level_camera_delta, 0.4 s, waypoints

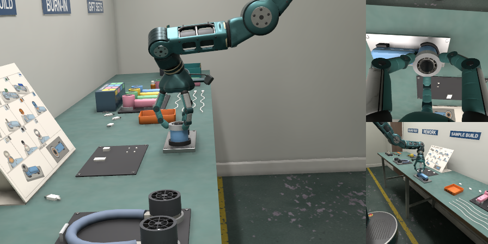R -29 307 1384, -1 100 0, -50 0 -87, 52, tips 0 -34 151, 30 17 152, -30 17 152. Base. Camera 379, -1 21 98, 100 5 0

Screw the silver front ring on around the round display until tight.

R500500501500542500485t500513496i481490493m519490493 B500500500
